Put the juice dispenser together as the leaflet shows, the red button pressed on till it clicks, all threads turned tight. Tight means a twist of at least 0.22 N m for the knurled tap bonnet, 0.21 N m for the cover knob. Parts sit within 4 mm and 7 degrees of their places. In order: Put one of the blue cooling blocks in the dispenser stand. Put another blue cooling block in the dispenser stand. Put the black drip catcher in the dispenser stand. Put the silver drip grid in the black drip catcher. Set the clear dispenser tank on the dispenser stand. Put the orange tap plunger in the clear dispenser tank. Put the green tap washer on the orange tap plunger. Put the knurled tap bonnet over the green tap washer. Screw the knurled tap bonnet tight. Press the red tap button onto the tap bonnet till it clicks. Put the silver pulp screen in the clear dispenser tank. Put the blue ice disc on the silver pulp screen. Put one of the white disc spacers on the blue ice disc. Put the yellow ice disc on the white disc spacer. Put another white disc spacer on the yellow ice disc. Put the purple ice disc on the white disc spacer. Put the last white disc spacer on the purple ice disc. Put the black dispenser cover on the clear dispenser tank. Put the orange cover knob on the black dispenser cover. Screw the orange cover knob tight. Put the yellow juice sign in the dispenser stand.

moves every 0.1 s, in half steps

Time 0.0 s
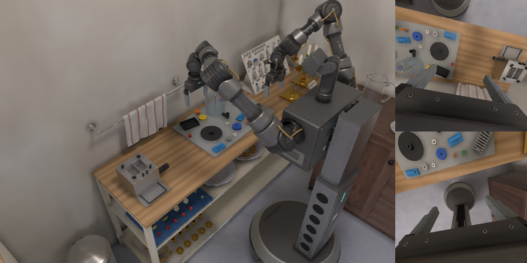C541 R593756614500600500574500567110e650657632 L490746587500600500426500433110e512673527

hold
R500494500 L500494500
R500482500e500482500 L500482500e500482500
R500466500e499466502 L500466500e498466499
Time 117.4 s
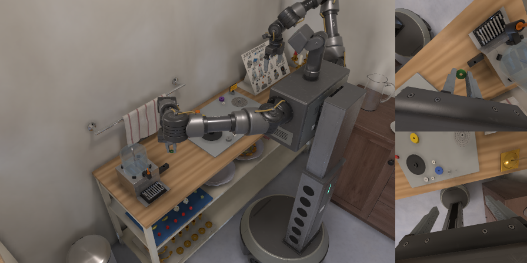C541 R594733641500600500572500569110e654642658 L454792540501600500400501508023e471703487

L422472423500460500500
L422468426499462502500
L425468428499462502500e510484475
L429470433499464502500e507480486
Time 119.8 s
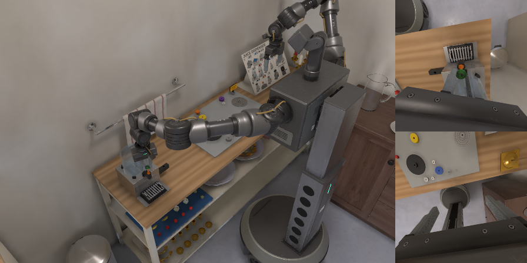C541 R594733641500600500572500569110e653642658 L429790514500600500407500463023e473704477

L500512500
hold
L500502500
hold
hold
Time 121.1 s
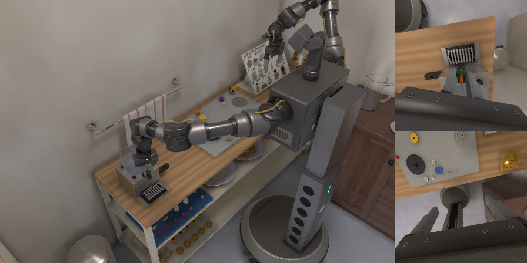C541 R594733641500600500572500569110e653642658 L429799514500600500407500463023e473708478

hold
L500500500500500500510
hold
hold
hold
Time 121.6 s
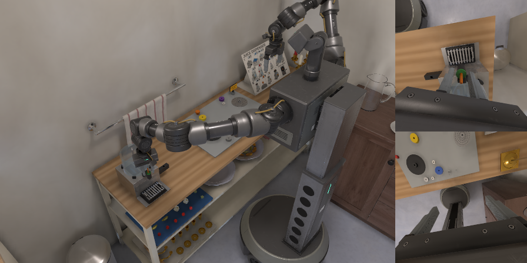C541 R594733641500600500572500569110e653642658 L429799514500600500407500463033e473708478

L500496500
L500474500
L502448501e504474493
L507422504500502500500e506460494
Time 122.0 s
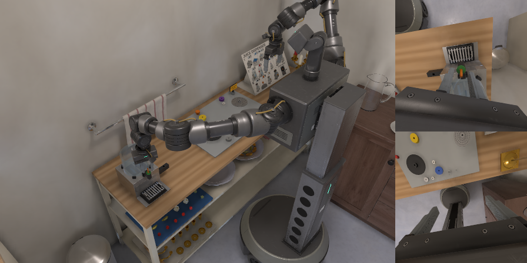C541 R594733641500600500572500569110e653642658 L429792514500600500407500463033e473706478

L515410513500504500517
L540436534500512500500
L564474555498520499500
L574510566498522499500
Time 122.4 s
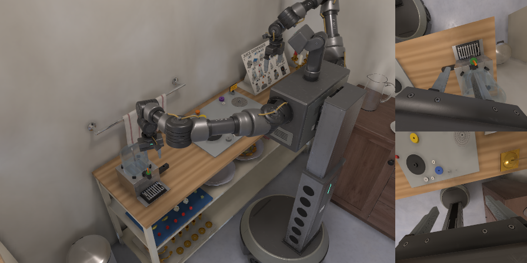C541 R595733641500600500572500569110e654642658 L438781523500600500404500473050e474700476

L577530571500522500500
L580540571500522500500
L581540569501524498500e489500538
L579538570501524498500e487500544
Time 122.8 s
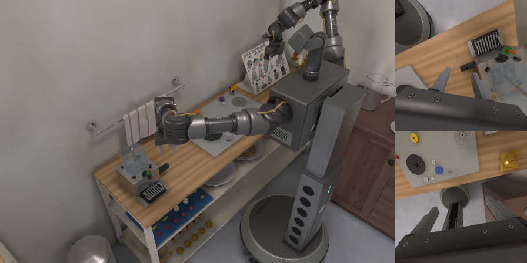C541 R594733641500600500572500569110e654642658 L455789537500600500401500489050e472701482

L580540571501524498500e485508558
L580540571501524498500e486512568
L579540570501522498500e488508572
L577538569501522498500e489512577
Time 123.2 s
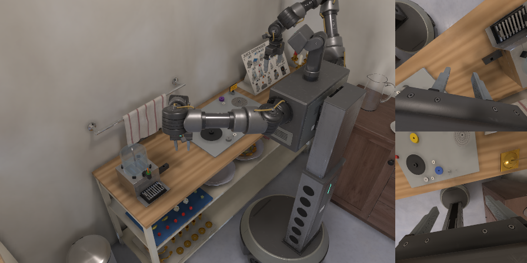C541 R594733641500600500572500569110e654642658 L472798552500600500400500506050e470702495

L580538568501522498500
L579538570500524500500
L579540570500524500500
L579536570500522500500
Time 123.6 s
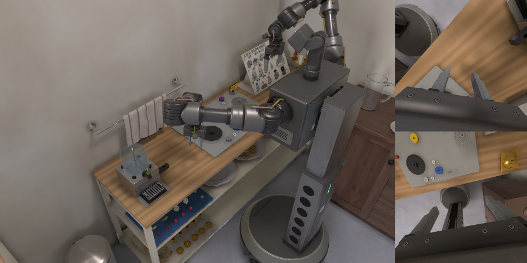C541 R594733641500600500572500569110e653642658 L488806567500600499403500523050e469707515

L580536568501522498500e516524602
L580538568501524498500e522524604
L579538570502524501500e528528605
L577536569502522501500e534532600
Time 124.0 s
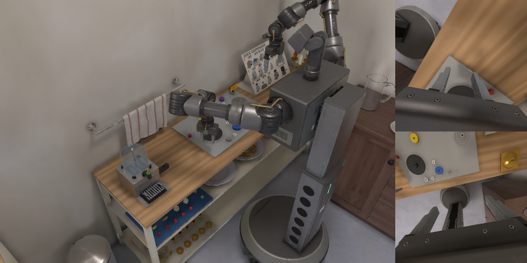C541 R594733641500600500572500569110e653642658 L505814581500600500408500539050e473712537

L577538569501522498500e541534597
L578540567501524498500
L577536569500524500500
L575534565500522500500
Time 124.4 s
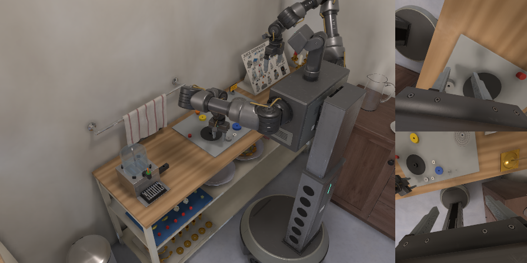C541 R594733641500600500572500569110e654642658 L521822596500600499416500554050e483720557

L570532561500520500500
L558528551502516501500
L545522540503512499500e540518544
L530514527501510498500e531506533
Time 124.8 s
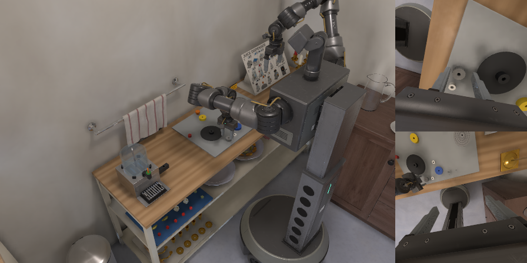C541 R594733641500600500572500569110e654642658 L533827606500600500422500563050e493726570

L522510517500508500500e522506522
L512506508e511506509
L503502502
hold
hold
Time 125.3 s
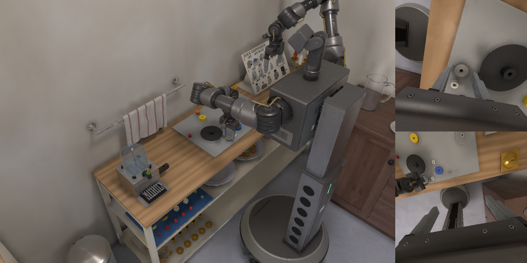C541 R594733641500600500572500569110e653642658 L535829607500600500424500565050e497727573

hold
hold
hold
L500518500
L500534500
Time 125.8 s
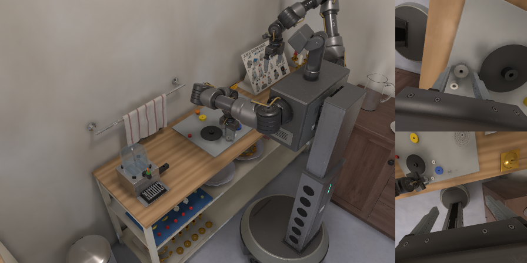C541 R595733641500600500572500569110e653642658 L535831607500600500424500565050e497728573

L498534499
L497524501
L500512500
hold
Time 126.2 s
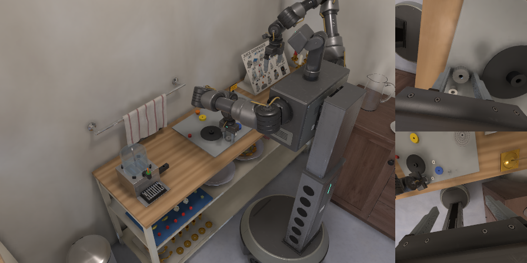C541 R594733641500600500572500569110e653642658 L535835607500600500424500565050e498732573

hold
L500500500500500500495
hold
hold
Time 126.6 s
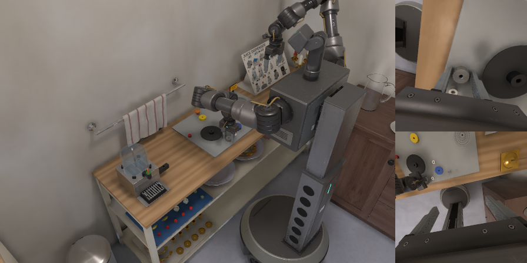C541 R594733641500600500572500569110e653642658 L535835607500600500424500565045e498732573

L500500500500500500495
hold
L500500500500500500495
hold
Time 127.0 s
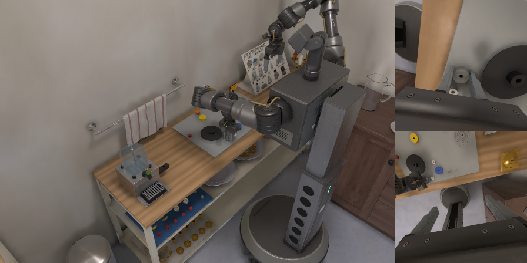C541 R594733641500600500572500569110e653642658 L535835607500600500424500565035e498732573

L501500498500500500495
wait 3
L500500500500500500495
hold
hold
L495476497500498500500
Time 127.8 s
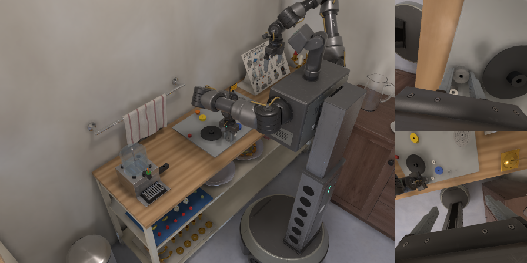C541 R594733641500600500572500569110e653642658 L535835607500600500424500565033e498732573

L488452489500492500500
L464442471500478500500
L441448448500462500500e443456442
L425456435500454500500
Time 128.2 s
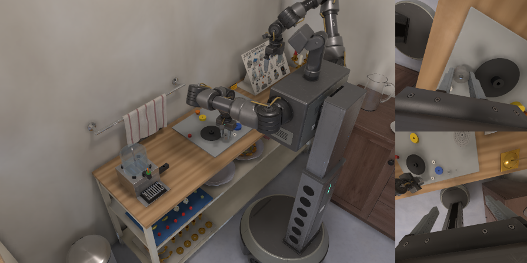C541 R595733641500600500572500569110e653642658 L528825602500600500415500552033e490724566

L421464430500450500500
L420466429498448499500
L420466432498448499500
L419464431500450500500e454472399
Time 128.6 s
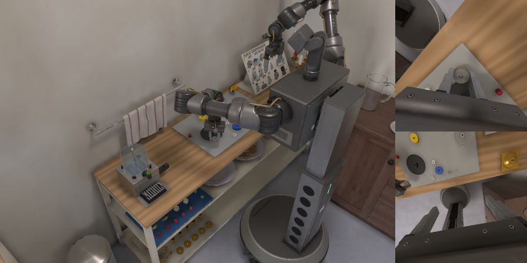C541 R594733641500600500572500569110e653642658 L511817587500600500402500517033e477719546

L420466429500450500500e460466398
L421466430500450500500
L420466429500448500500
L419464431499448502500
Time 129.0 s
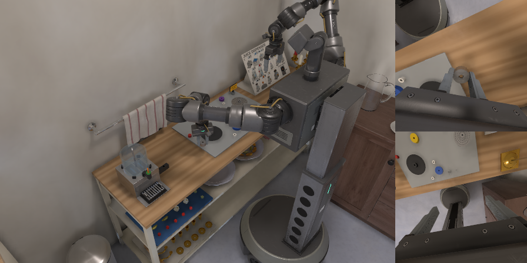C541 R594733641500600500572500569110e654642658 L494810572500600501402500480033e470712524

L420466432497450501500
L420466432500450500500
L420466429500448500500e500478403
L420466429500448500500e506478415
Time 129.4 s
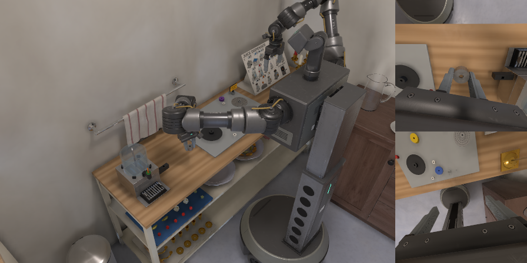C541 R594733641500600500572500569110e653642658 L476802557500600500417501445033e468708502

L420466432499450502500
L421466430497450501500
L420462429497448501500
L420466429500448500500
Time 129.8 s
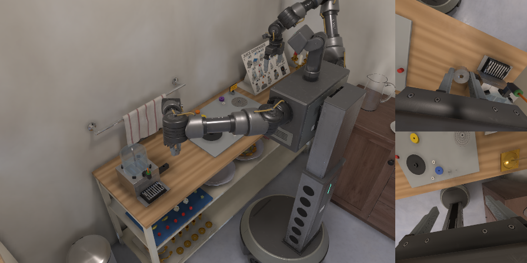C541 R594733641500600500572500569110e654642658 L459795542501600500443500418033e471706487

L420466432500450500500e513480456
L419466431499450502500e512476465
L420464432499450502500e510480475
L425468435499452502500
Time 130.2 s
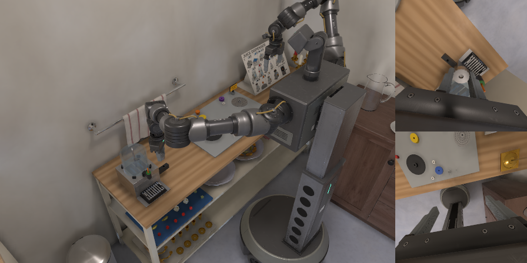C541 R594733641500600500572500569110e653642658 L442788528501600500477501403033e473702479

L431470441499456502500
L441476448497462501500
L453480459499470502500
L467484473499480502500
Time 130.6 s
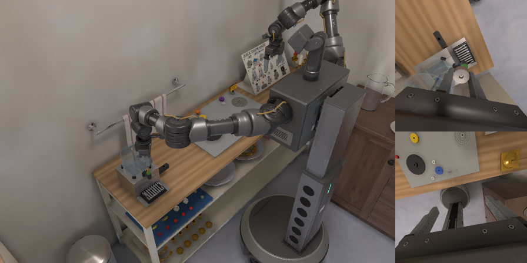C541 R594733641500600500572500569110e654642658 L430783517500600500505500400033e474702478

L478488483499486502500
L487494491
L495498497500498500500
hold
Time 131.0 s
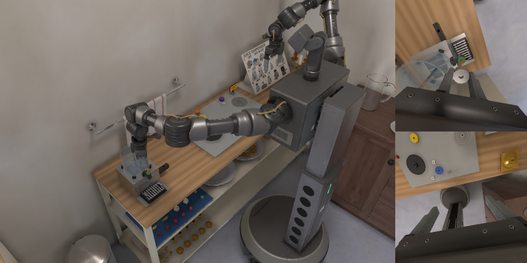C541 R594733641500600500572500569110e654642658 L426781514500600500512500401033e473701478

hold
hold
hold
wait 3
L506520502
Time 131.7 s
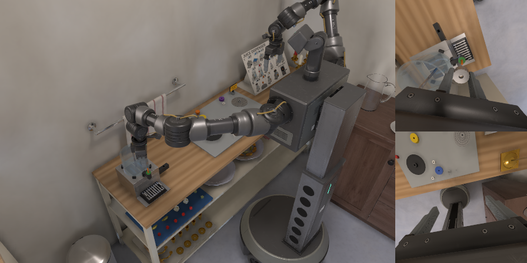C541 R594733641500600500572500569110e654642658 L426781514500600500512500401033e473701478

L512540501
L512546501
L507538500
L506528499
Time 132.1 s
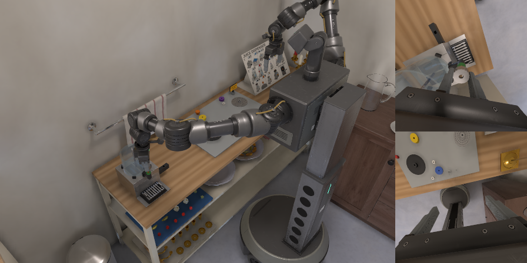C541 R594733641500600500572500569110e654642658 L428790514500600500512500401033e473705477

L503520499
L500514500
L500512500
L500508500
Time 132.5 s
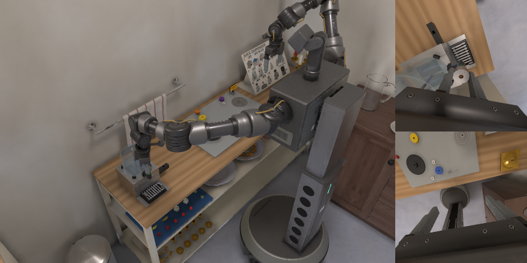C541 R594733641500600500572500569110e654642658 L429794514500600500512500401033e473707477

hold
hold
hold
L500514500
L500528500
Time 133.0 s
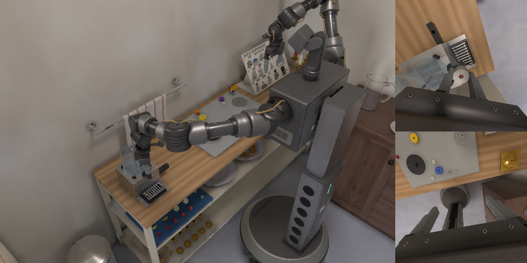C541 R594733641500600500572500569110e654642658 L429795514500600500512500401033e473707478

L500530500
L500520500e499500502
hold
L502500501
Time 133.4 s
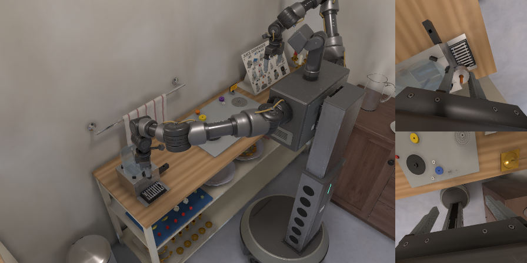C541 R594733641500600500572500569110e653642658 L428799514500600500512500401033e473708478

hold
hold
L501500498500500500504
L501502498
hold
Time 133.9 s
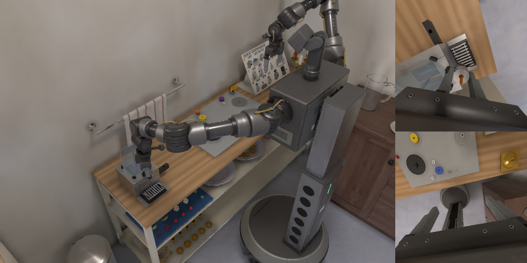C541 R594733641500600500572500569110e653642658 L428799514500600500512501401033e473708478

L500502500
hold
hold
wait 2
L502502501498516499490
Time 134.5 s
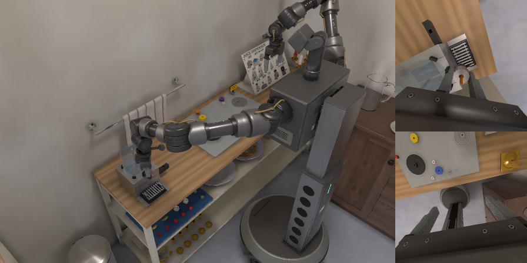C541 R594733641500600500572500569110e653642658 L428799514500600500511500401033e473708478

L503502499498536499500
L503502499500568500500
L500502500500594500500
L500502500500608500500
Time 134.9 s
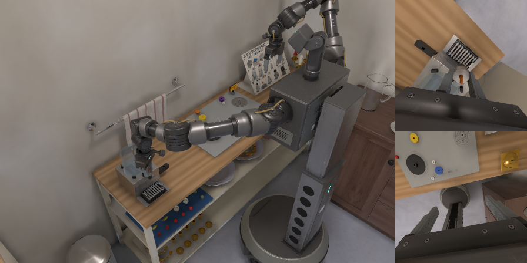C541 R594733641500600500572500569110e653642658 L429800514500600500468500405033e473708479

L500502500500612500500
L500502500500612500500
L500502500500610500500
L500502500500610500500e500500500
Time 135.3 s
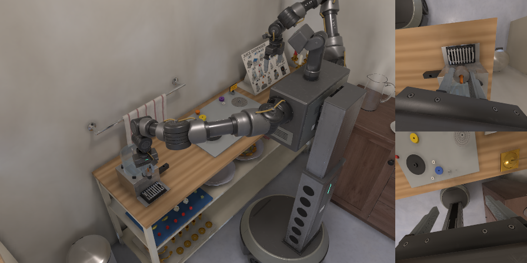C541 R595733641500600500572500569110e653642658 L429800515500600500406500467033e472707479

L500502500500610500500
L500502500500612500500e501506496
L500502500500612500500
L500502500500610500500
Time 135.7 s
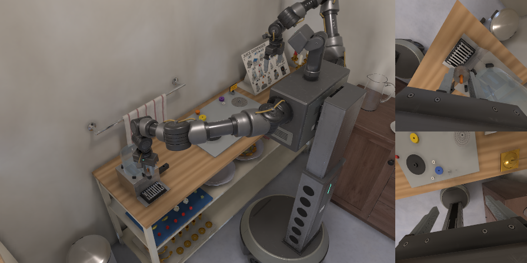C541 R594733641500600500572500569110e653642658 L429800514500600500411500546033e473707479

L500502500500610500500
L500502500500612500500
L500502500500610500500e501508496
L500502500500612500500
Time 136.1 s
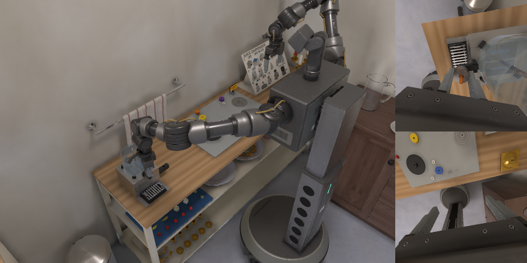C541 R595733641500600500572500569110e653642658 L429800514500600500463500593033e473707479

L498502499500610500500
L497502501500610500500
L499502502500610500500e498502506
L499502502500610500500
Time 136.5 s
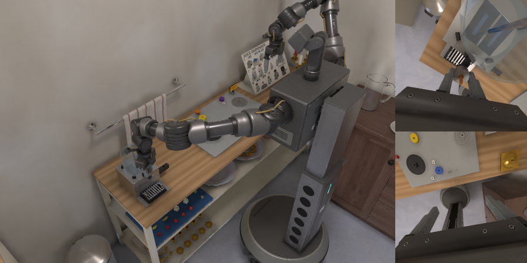C541 R595733641500600500572500569110e654642658 L429800514500600500550500587033e473707479

L500502500500612500500e500504500
L500500500500610500500
L500500500500612500500
L500500500500612500500e500502500
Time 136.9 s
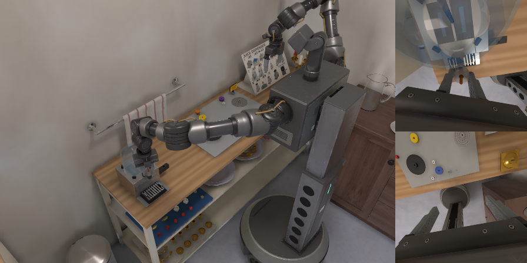C541 R594733641500600500572500569110e654642658 L429800514500600500597500524033e473707479

L500500500500612500500
L500500500500610500500
L502500501500604500500
L502500501500566500500e499506502
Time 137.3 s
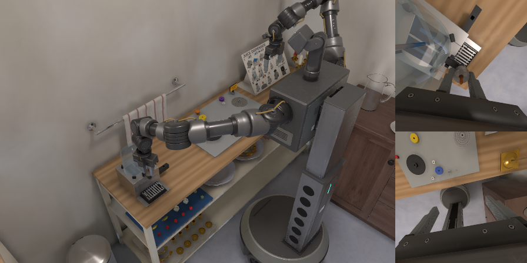C541 R594733641500600500572500569110e654642658 L429800514500600500587500451033e473706479

hold
L502500501500504500500
hold
L502500501500500500510
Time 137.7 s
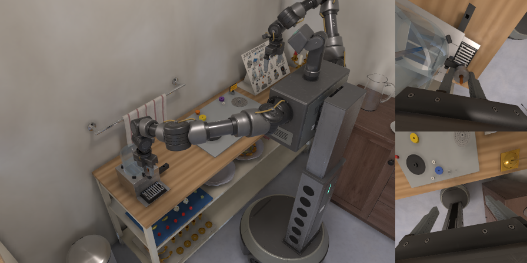C541 R594733641500600500572500569110e653642658 L429800514500600500585500447033e473707479

hold
L500500500
hold
L500500500500492500500
